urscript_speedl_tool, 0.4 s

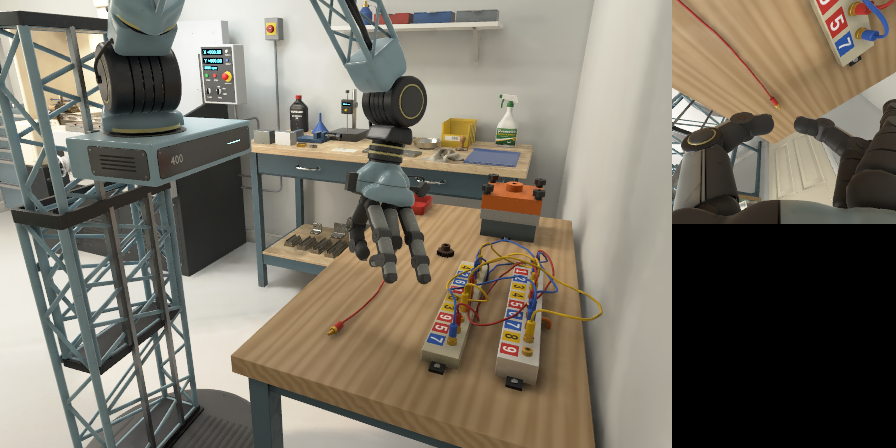R 58 339 727, -14 97 -19, 39 -12 -91, 24, tips 0 -25 158, 30 124 157, 0 23 160, -30 124 157. Base. Camera 1350, 0 35 94, 100 0 0

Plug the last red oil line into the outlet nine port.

speedl(in_tool([-0.059, -0.009, 0.056, -0.21, -0.30, -0.58]), a=5)
rq_move(215)
set_thumb([0.000, 0.000, 0.000])
set_index([0.000, 0.000, 0.000])
set_middle([0.000, 0.000, 0.000])
set_ring([0.000, 0.000, 0.000])
set_base([0.000, 0.000, 0.000])
